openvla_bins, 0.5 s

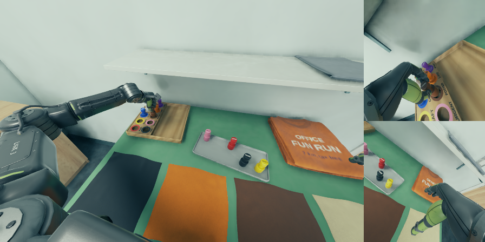R 441 139 274, 0 74 67, 31 -64 71, 96, tips 15 -12 123, 21 106 124, 4 106 125, -13 107 122, -28 104 102. L -174 -80 715, 1 60 80, -15 79 -59, 20, tips 16 -27 124, 24 -61 126, 7 -63 125, -10 -43 56, -22 -41 51. Base. Head 18 42. Camera 511, 0 -74 -67

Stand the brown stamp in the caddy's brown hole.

128 128 128 128 128 128 255 128 128 128 128 128 128 128 128 128 128 128 128 128 128 128 128 133 132 126 128 128 13 127 128 128 128 128 128 128 128 128 128 128 128 128 128 128 128 128 128 128 128
